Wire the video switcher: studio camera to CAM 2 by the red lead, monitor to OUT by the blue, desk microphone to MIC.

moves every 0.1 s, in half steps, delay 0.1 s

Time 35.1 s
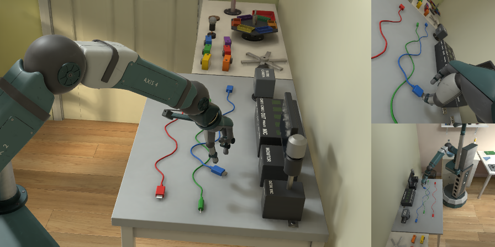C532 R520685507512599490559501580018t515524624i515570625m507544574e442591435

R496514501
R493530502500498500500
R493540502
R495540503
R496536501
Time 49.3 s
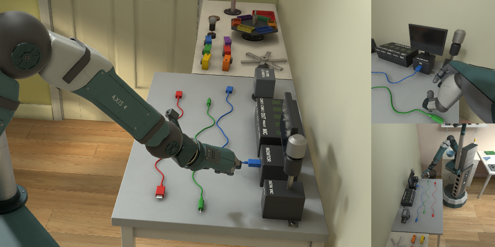C532 R516679483503583556600500495014t517526606i517566608m506544574e434575418

R498502499t500499500i500499500m500499500
R493512494t500502500i499501500m500500501
R487526488t500502500
R478542481502502501500
R475552478
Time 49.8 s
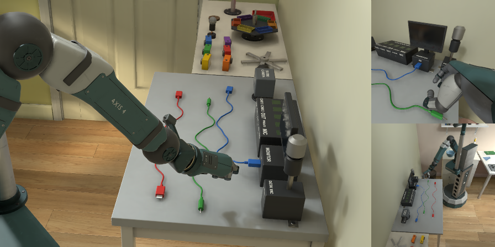C532 R514683481503583556600500495012t517528606i517566607m506544574e434575418

R473556478502502501500
R475554478
R482550482
R490544491
R495536496502500501500
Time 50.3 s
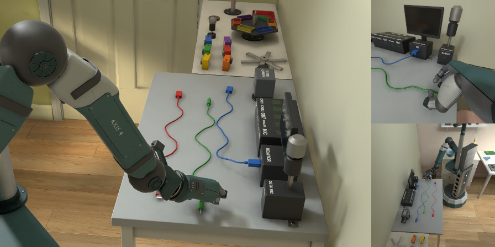C532 R508697476504582557600500493012t517528606i517566607m506544575e439579421

R499526498
R499516498500500500500
hold
hold
R498508501
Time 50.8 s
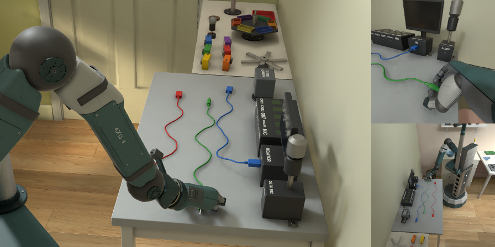C532 R508700476504582557600500493012t517528606i517566607m506544572e442582422

Rm500500503
hold
Rt501505500i501495500
hold
hold
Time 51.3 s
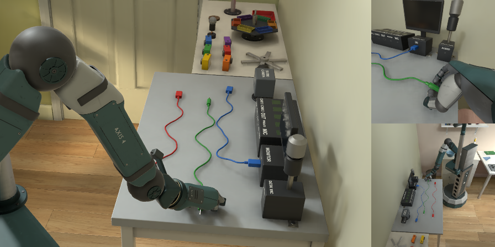C532 R508701476504582557600500493009t517530606i518564608m506543572e442582422

Rt500502500i500495500m500500502
Rt500499500i500495500
Rt499496500
hold
Rt500502499i500499499
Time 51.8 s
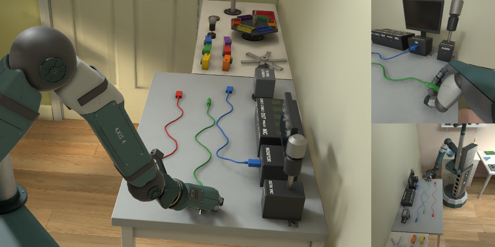C532 R508701476504582557600500493005t517530606i518558608m507543572e442582422

R497508503500500500500i500498499m500500499
R499506504489492501500t501504499m500500497
R501506504479484502500t500503499
R504502507469474499500i500497499m500500498
R506500508463466498500
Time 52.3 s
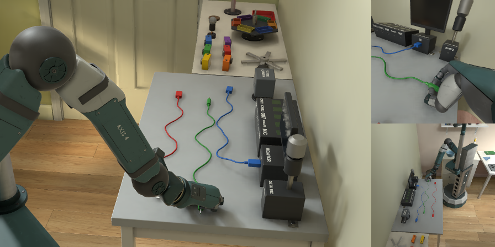C532 R508702476499588548600500501003t518533606i518557607m507543569e442582422

R510500509462460495500m500501498
R510500509463458491500
R510500509465456490500
R508500509468456489500
R508498509469454485500t500501500i501498499m500500501
